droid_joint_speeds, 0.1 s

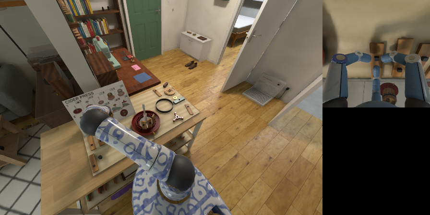R joints -35 67 -31 81 43 45 -73, 582 141 34, 0 0 -100, 49 87 0, 25, tips 0 -21 132, 18 10 133, -18 10 133. Torso joints 592. Base. Camera 6 108 853, 55 -36 -75, -55 -83 0

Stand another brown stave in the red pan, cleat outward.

[0.00, 0.01, 0.01, 0.01, 0.00, -0.02, 0.00, 0.82, 0.000, 0.000, 0.000, 0.000, 0.000, 0.000, 0.000, 0.000, 0.000, 0.001, 0.000, 0.000, 0.00]
